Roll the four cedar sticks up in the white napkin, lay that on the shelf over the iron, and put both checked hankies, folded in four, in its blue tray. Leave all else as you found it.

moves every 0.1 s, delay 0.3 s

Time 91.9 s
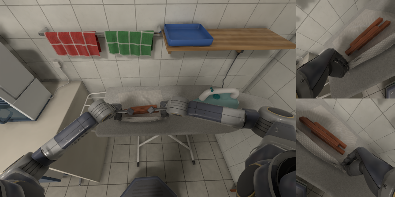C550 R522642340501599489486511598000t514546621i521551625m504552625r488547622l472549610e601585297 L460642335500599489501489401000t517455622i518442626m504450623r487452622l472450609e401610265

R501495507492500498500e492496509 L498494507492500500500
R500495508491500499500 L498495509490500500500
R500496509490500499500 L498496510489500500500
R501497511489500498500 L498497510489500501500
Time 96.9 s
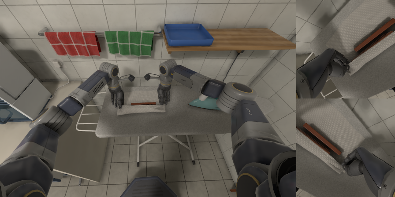C550 R521642361509579439488562578000t514546621i521551625m504552625r488547622l472549610e575576315 L458642355501579438500438421000t519453621i524442627m504452622r487452622l472450609e417590299

hold
hold
hold
hold
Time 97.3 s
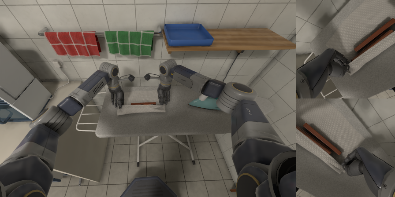C550 R521642361509579439488562578000t514546621i521551625m504552625r488547622l472549610e575576315 L458642355501579438500438421000t519453621i524442627m504452622r487452622l472450609e417590299

hold
R501497501502500500500 L499498501502500501500
R500495504503500500500 L498496504503500501500
R500495505504500500500 L498496505504500500500
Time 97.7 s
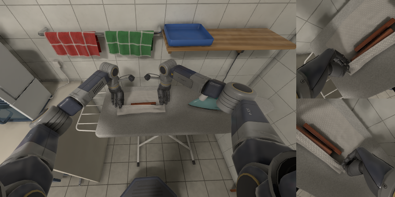C550 R521642361509579439488562578000t514546621i521551625m504552625r488547622l472549610e575576315 L458642355501579438500438421000t519453621i524442627m504452622r487452622l472450609e417590299

R501496505504500500500 L499496505504500500500
R501497505504500501500 L499496504504500500500
R501497505504500501500 L499497505504500500500e498496501
R501498504504500500500 L498499505504500500500
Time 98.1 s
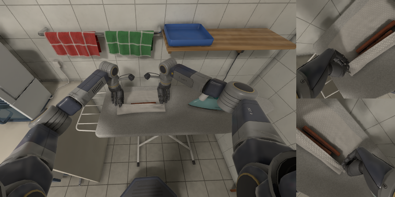C550 R521641363508581443488558581000t514546621i521551625m504552625r488547622l472549610e575575315 L458641358500582442500442418000t519453621i524442627m504452622r487452622l472450609e416590299

R500499505504500500500 L498499505503500500500
R500499505504500500500 L498499505503500500500
R501499505504500500500 L499499505504500500500
R501499505504500500500 L499500505504499500500
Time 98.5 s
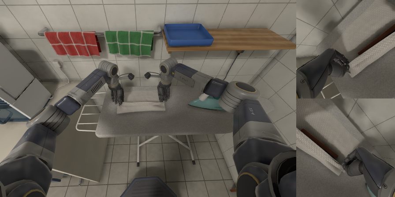C550 R521640365508584447488553584000t514546621i521551625m504552625r488547622l472549610e576575315 L457640360500585447500447415000t519453621i524442627m504452622r487452622l472450609e415589299

R500500505504500501500 L498500505504499501500
R500501505504500501500 L498501505504500501500
R501501504503500500500 L499501504503500500500
R501500502 L499500502502500500500
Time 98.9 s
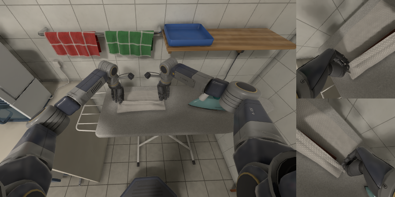C550 R520640368507587452487549586000t514546621i521551625m504552625r488547622l472549610e577575315 L457640363501587451501451413000t519453621i524442627m504452622r487452622l472450609e415589299

R501499501501500500500
R501499500
hold
hold
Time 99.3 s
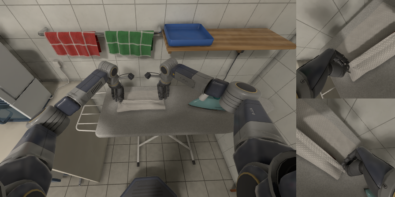C550 R520641370507589454487546588000t514546621i521551625m504552625r488547622l472549610e577575315 L457641365500589454501454411000t519453621i524442627m504452622r487452622l472450609e415590298

hold
hold
hold
hold
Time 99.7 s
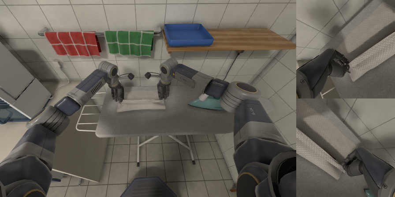C550 R520641370506589455487546588000t514546621i521551625m504552625r488547622l472549610e577575315 L457641365500589454501454411000t519453621i524442627m504452622r487452622l472450609e415590298

hold
hold
Lt501476487
hold
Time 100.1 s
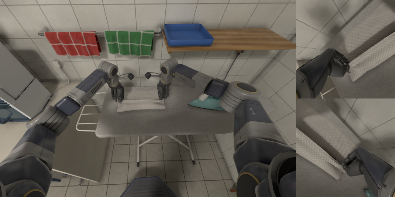C550 R520641370506589455487546588000t514546621i521551625m504552625r488547622l472549610e577575315 L457641365500589454501454411000t519453621i524442627m504452622r487452622l472450609e415590298

Lm501504499
Lm501504498
Lt501476486i496525489
hold
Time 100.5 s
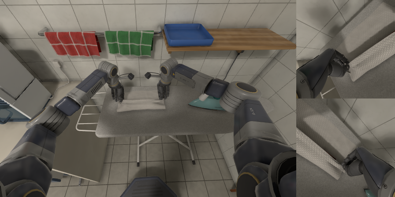C550 R520641370506589455487546588000t514546621i521551625m504552625r488547622l472549610e577575315 L457641365500589454501454411000t519453621i524442627m504452622r487452622l472450609e415590298

hold
Lm500505498
hold
hold
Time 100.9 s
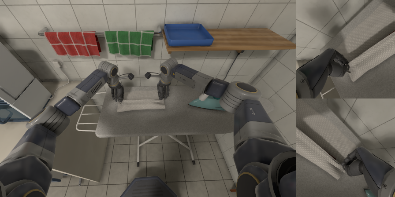C550 R520641370506589455487546588000t514546621i521551625m504552625r488547622l472549610e577575315 L457641365500589454501454411000t519452621i521441627m505452623r487452622l472450609e415590298

hold
Lr500501500
hold
R501500499 L498501499
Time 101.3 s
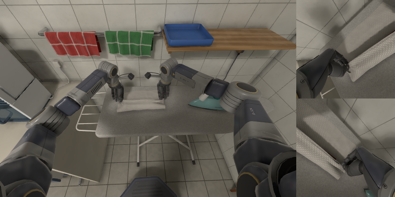C550 R520641370506589455487546588000t514546621i521551625m504552625r488547622l472549610e577575315 L457641365500589454501454411000t518452621i520441627m504452623r487452622l472450609e415590298

R500502500 L499503500
R500504501 L499504501
R500505501 L499504501
R500504500 L499504500
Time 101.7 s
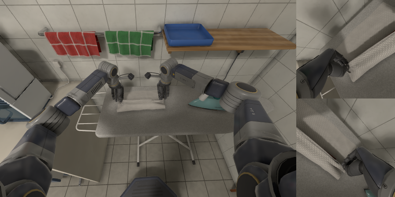C550 R520641370506589455487546588000t514546621i521551625m504552625r488547622l472549610e577575315 L457641365500589454501454411000t518452621i520441627m504452623r487453622l472450609e415590298

hold
hold
hold
R501500499
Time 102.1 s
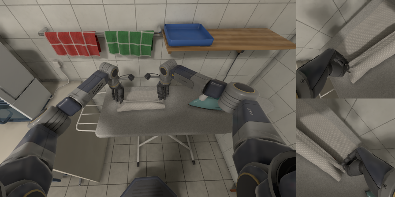C550 R520643371506589455487546588000t514546621i521551625m504552625r488547622l472549610e576576315 L457643366500589454501454411000t518452621i520441627m504452623r487453622l472450609e416590298

hold
Ri498482491 Lt501476487r500499500
R501500499501500500500t503513494i499491496m501497498r499506501l499505501 L499500500501500500500t500487493i500517493m500497500r499493501l499495501
R501501500t501491502i500508500m500510500r499514501l498513501 L499501501t498509501i501500498m500486502r499483501l498487501
R500501501501500500500t501476504i500516500m500519500r499522500l499521500 L499501501501500500500t497524503i500488498m500478502r500477500l499480500
R500501502502500500500t501473504i500518500m500518500r500517500l501520499 L499501501502500500500t496528504i500486499m500480503l501480499
R499501502t500482502i500515500r501509499l502512499 L500501501t498520502m500487501l502488499
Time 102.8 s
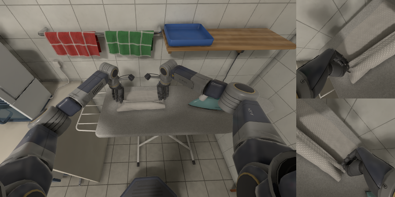C550 R520643371506589455487545588000t515547621i522552626m504553625r487550622l471552610e576576315 L457643366500589455500455411000t519452621i521441627m504451623r487449622l471448610e416590298

R500500501501500500500r501506499l502506499 L500500502501500500500t499508500i500496500m500495500r501496500l502494499
R499500502502500500500t500499500 L501499503502500500500t500501500m500498500
R500500503l500501500 L500499503
R500499503501500501500 L500500502501500500500
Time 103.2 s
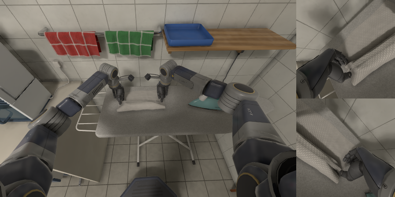C550 R520644372506590457487543589035t515522625i521571625m504572625r487569622l472574610e576576315 L457644367500590457501457410036t515479624i521427625m504428625r487429622l472426609e416591298

R499499503502500501500 L500500503502500500500
R499499503504500500500 L500499503504500500500
R500498502505500500500 L500498503505500500500
R500498503505500501500 L499498503505500500500
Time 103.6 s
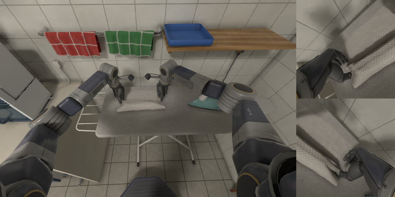C550 R520644374506591459487541590036t515521625i521572625m504573625r487573621l472575609e576576315 L457644369500591459501459409036t515479624i521428625m504427625r488427622l473425609e417591298

R500498504506500501500 L500498504506500500500
R499498505506500501500 L500498505506500500500
R499498506505500501500 L500498506506500500500
R499498506506500501500e500505499 L500498506506500500500
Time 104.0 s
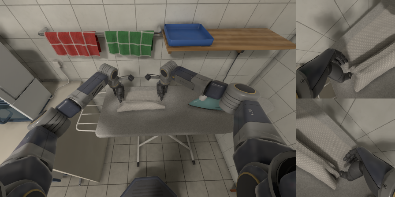C550 R520644377505594466487535593036t515521625i521572625m504573625r487573621l472575609e577576315 L456644372500594466501466406036t515479624i521428625m504427625r488427622l473425609e415591297

R500497505506500501500 L500498505505500500500
R500497503 L500498502503500500500e499497501
hold
L500499499
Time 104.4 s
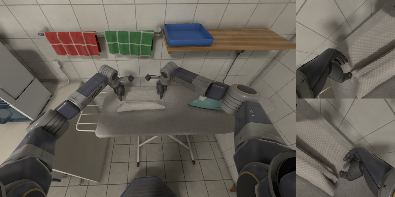C550 R519643380504597474486526596036t515521625i521572625m504573625r487573621l472575609e579577314 L456643375500597474501474403036t515479624i521428625m504427625r488427622l473425609e414592296

hold
Rt500496500i500504500m500504500r500504500l500504500 L500498499
R500493498503500500500t500488500i500512500m500512500r500512500l500512500 L499493499501500500500
R500486496505500500500t500481500i500519500m500519500r500517501l500518498 L497487498503500500500
R499484495506500501500r500515500 L496485498503501500500
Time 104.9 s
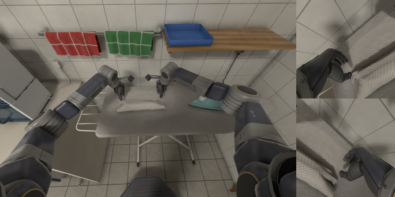C550 R519643381503597476486524596037t515521625i521573625m504573625r487573621l472575609e579577314 L456643376500597476501476403036t515479624i521428625m504427625r488427622l473425609e414592296

R498486494506500501500 L495486498503501500500
R498489493506500501500 L495488498503501500500
R498492492506500501500 L493491498503501500500
R496494490504501501500 L491492498503501500500
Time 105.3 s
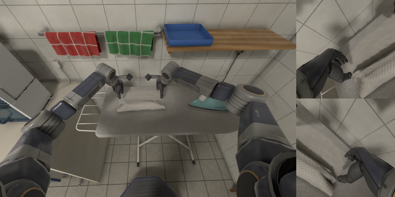C550 R519638380502599483486517597073t515503625i521591625m504591625r487591622l472594608e582576313 L455638376500598479500479402036t515479624i521428625m504427625r488427622l473425609e412592295

R491495487503501500500 L490494498503502500500
R487496483503501500500 L487495498503502500500
R483496479503501500500 L485495498503502499500
R480497476502501500500 L483495499503502500500
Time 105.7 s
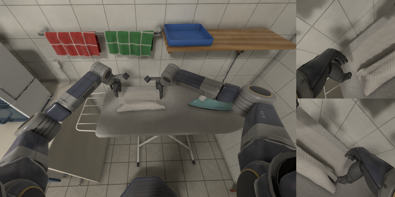C550 R517634376501600491486509599076t515501625i521592625m504592625r487593621l472594607e586575311 L452634376499599484498484401036t515479624i521428625m504427625r488427622l473425609e408592293

R478497475502501501500 L482496499503502500500e489499492
R478497475502502501500 L483496499504502500500
R479498476503502500500 L484497498503503500500
R481499478503501500500e487506504 L486497498503503500500
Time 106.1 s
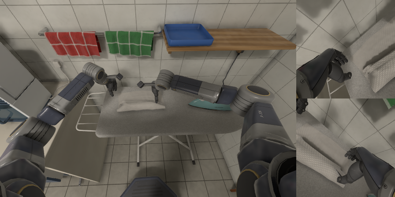C550 R509633368501600495488505599076t515501625i521592625m504592625r487593621l472594607e585575312 L445632376499599489495489401036t515479624i521428625m504427625r488427622l473425609e404593289

R483500481502501500500e487508503 L489498498503502500500
R485500485e487504504 L491499498503501499500
R488501487 L493500498
R489503488 L493501498502500500500
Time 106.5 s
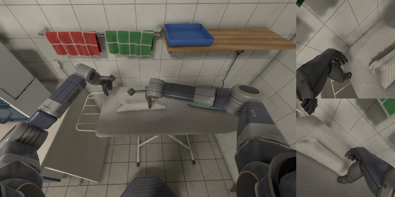C550 R500632358500600499490501600076t515501625i521592625m504592625r487593621l472594607e581577313 L438631376499600494491494401036t515479624i521428625m504427625r488427622l473425609e400593285

R490504489500501500500 L494501499
R490505490 L495502499502500500500
R491507491 L495503498
R492508492 L496504498501500500500
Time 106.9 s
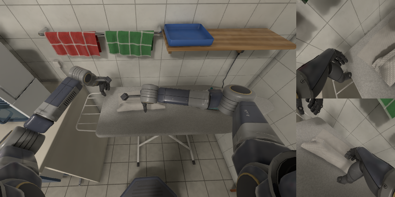C550 R494633353500600500491500600076t515501625i521592625m504592625r487593621l472594607e576578315 L434632375500600497490497401036t515479624i521428625m504427625r488427622l473425609e398595281

R494507493500501500500 L498503499502500500500
R497504496
L500500498
hold
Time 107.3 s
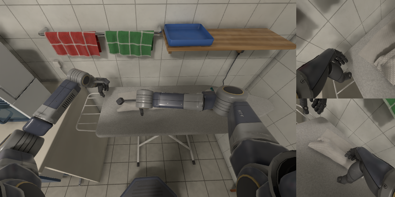C550 R490637349500600500492500600076t515501625i521592625m504592625r487593621l472594607e572580316 L432633375500600499490499400036t515479624i521428625m504427625r488427622l473425609e398596279

hold
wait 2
L501499499
L502499499
hold
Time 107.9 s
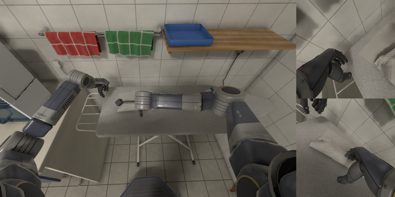C550 R490637349500600500493500600076t515501625i521592625m504592625r487593621l472594607e571580316 L432634375500600500490500400036t515479624i521428625m504427625r488427622l473425609e398597278

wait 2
R500502500
R500504501
R501504501
R501504501
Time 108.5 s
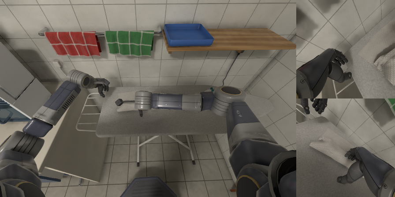C550 R490637349500600500493500600076t515501625i521592625m504592625r487593621l472594607e571580316 L432634375500600500490500400036t515479624i521428625m504427625r488427622l473425609e398597279

R501504501
R500503501
hold
R501501499
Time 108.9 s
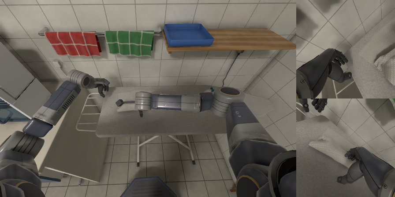C550 R490640350500600500493500600076t515501625i521592625m504592625r487593621l472594607e570581315 L432634375500600500490500400036t515479624i521428625m504427625r488427622l473425609e398597279

hold
Rm500501501
hold
R501499500
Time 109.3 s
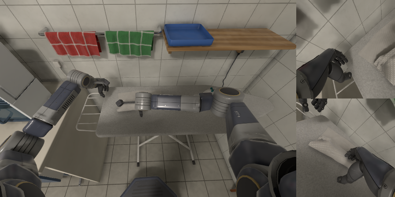C550 R489640350500600500493500600076t515501625i521592625m504592625r487593621l472594607e570581316 L432634375500600500490500400036t515479624i521428625m504427625r488427622l473425609e398597279

R501498501
R500499503
R500499505
R500499505
R500500505
R500502505
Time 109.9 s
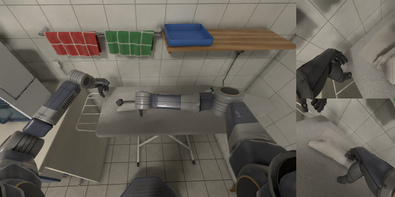C550 R489640351500600500493500600076t515501625i521592625m504592626r487593621l472594607e570581316 L432634375500600500490500400036t515479624i521428625m504427625r488427622l473425609e398597279

R501503504
hold
hold
hold
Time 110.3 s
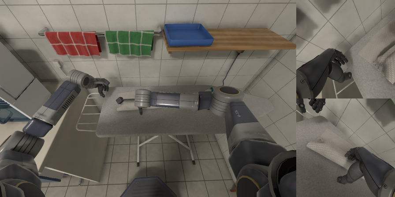C550 R489640354500600500493500600076t515501625i521592625m504592625r487593621l472594607e569581316 L432634375500600500490500400036t515479624i521428625m504427625r488427622l473425609e398597279

hold
R501502498
Rm501499500
R501499498
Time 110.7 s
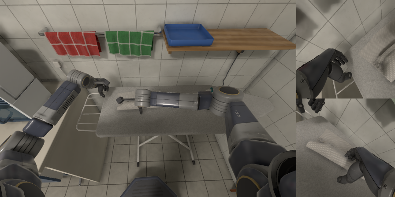C550 R489640355500600501492499600076t515501625i521592625m504593625r487593621l472594607e569581316 L432634375500600500490500400036t515479624i521428625m504427625r488427622l473425609e398597279

R501495498
R501494499m500499500
R501495500
R501497502
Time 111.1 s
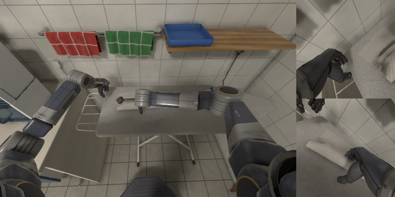C550 R489640354500600500492500600076t515501625i521592625m504593625r487593621l472594607e569581316 L432634375500600500490500400036t515479624i521428625m504427625r488427622l473425609e398597279

R501499504
R500500508e498502500
R500501511e497503500
R500501511
